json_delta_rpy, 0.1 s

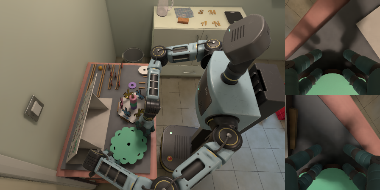R 384 120 38, 15 20 -97, -80 59 0, 34, tips 18 -25 131, 19 25 131, -19 25 131, -19 -25 132. L 523 309 41, -15 -20 -97, 81 -59 0, 33, tips 19 25 131, 19 -24 131, -19 -25 131, -19 25 131. Base. Camera 342 446 936, 8 -53 -84, -99 -14 0

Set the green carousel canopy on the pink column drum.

{"right": {"position": {"x": 0.3, "y": 0.1, "z": 6.4}}, "left": {"position": {"x": 0.0, "y": 0.0, "z": 6.7}, "grip": 0.30}}
